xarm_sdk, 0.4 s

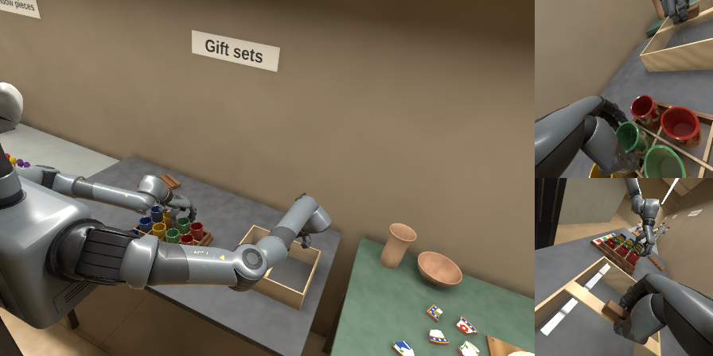R 573 -432 927, -1 4 -100, 2 100 4, 12, tips 17 32 123, 25 61 124, 6 61 125, -13 40 66. L 555 -32 908, 1 1 -100, -88 47 0, 50, tips 17 -13 124, 27 -80 124, 6 -79 124, -13 -42 58. Base. Camera -206 -624 1737, 80 27 -53, 39 -91 12
right.set_servo_cartesian([572.6, -432.2, 927.1, 177.7, -0.4, 179.1])
right.set_gripper_position(111)
right.move_thumb(16.8, 32.3, 123.4)
right.move_index(24.8, 61.4, 124.5)
right.move_middle(5.6, 61.1, 124.9)
right.move_ring(-13.1, 40.3, 66.1)
left.set_servo_cartesian([554.8, -32.5, 908.3, -179.7, 1.1, -118.1])
left.set_gripper_position(441)
left.move_thumb(16.8, -13.1, 123.7)
left.move_index(26.6, -80.2, 124.5)
left.move_middle(5.6, -78.6, 124.2)
left.move_ring(-13.5, -42.5, 57.7)
base.move(0.0, 0.0, 0.0)

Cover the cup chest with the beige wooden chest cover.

right.set_servo_cartesian([572.8, -432.2, 927.0, 177.7, -0.4, 179.1])
right.set_gripper_position(0)
right.move_thumb(21.8, 66.2, 107.4)
right.move_index(23.7, 42.5, 117.3)
right.move_middle(5.6, 42.9, 115.7)
right.move_ring(-13.2, 40.3, 60.9)
left.set_servo_cartesian([554.7, -25.8, 970.7, -179.7, 1.1, -118.1])
left.set_gripper_position(529)
left.move_thumb(16.8, -8.3, 123.7)
left.move_index(27.4, -84.6, 124.6)
left.move_middle(5.6, -84.6, 124.3)
left.move_ring(-13.4, -40.8, 65.2)
base.move(-0.1, 0.0, 0.0)
